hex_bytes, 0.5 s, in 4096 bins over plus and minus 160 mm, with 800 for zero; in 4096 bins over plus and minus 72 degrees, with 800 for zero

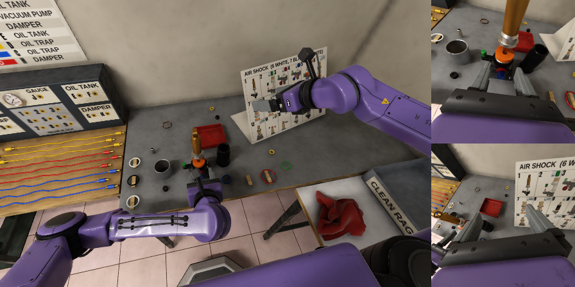R 157 363 440, -48 62 62, 79 0 61, 94. L -47 558 294, -17 50 85, 98 0 20, 51. Base. Camera 651, 0 80 60, 100 0 0

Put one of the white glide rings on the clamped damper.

80080080080080080000080480680F800800800E6A800800800
